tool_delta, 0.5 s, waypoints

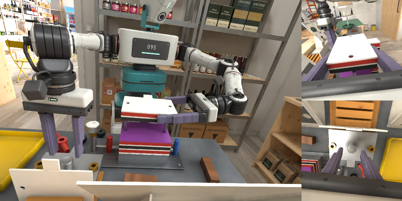R -180 294 304, 0 100 0, -100 0 0, 52. L 53 218 439, -98 18 -7, -7 0 100, 110. Base. Camera 1265, 5 39 92, 99 -12 0

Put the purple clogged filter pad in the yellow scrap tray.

R447478428501517498494 L518510453500501500490 B500500500
